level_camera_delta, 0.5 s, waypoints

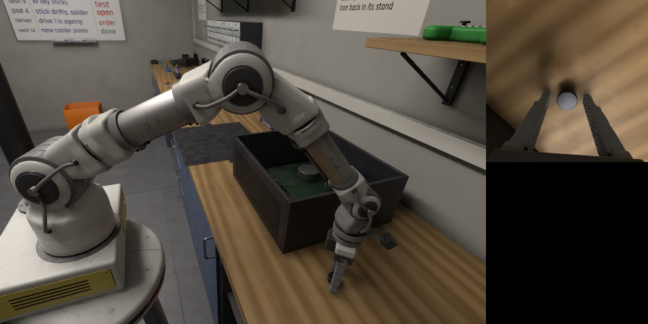R 242 558 420, 0 100 0, -36 0 -93, 53. Camera 562, 1 49 87, 100 -3 0

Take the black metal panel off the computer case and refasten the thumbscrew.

R500500500500500500490
